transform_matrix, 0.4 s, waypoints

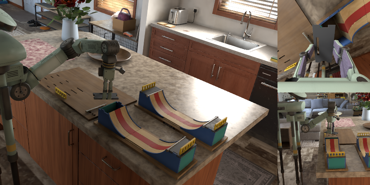R 512 -394 153, -3 2 -100, -52 -85 0, 58. Base. Camera -341 -1360 837, 67 58 -46, 69 -71 10
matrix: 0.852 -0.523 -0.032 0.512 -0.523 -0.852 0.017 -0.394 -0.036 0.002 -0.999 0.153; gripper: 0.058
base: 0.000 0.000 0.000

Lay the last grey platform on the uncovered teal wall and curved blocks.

matrix: 0.972 -0.230 -0.037 0.511 -0.230 -0.973 0.004 -0.421 -0.037 0.005 -0.999 0.164; gripper: 0.049
